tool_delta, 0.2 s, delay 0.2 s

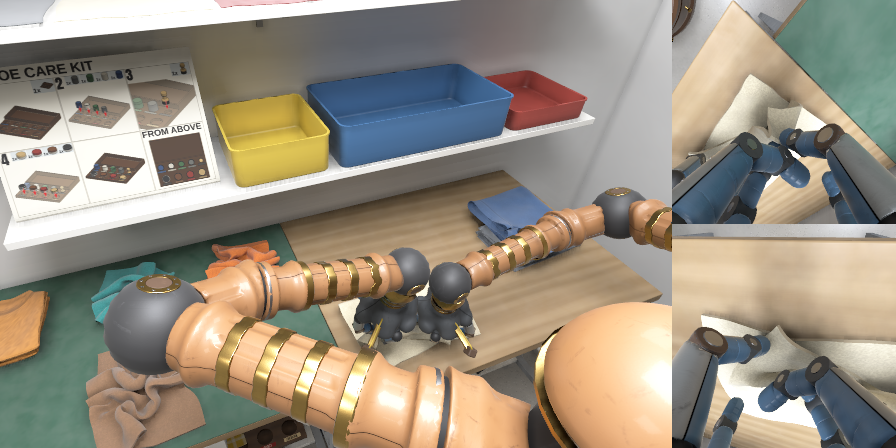R 263 895 675, 12 94 32, -93 -1 37, 48, tips 0 -35 179, -21 0 142, -2 33 178, -90 0 179. L 95 805 607, -10 95 29, -94 0 -34, 2, tips 0 7 176, -21 0 142, 0 -15 177, -85 0 179. Base. Camera 920, 0 64 77, 100 -1 0

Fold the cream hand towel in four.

R502499506501500500502t500500500i500500501m502501501r500500500 L500500500500500500498t500488493i500500501m501513493r499500500 B500500500
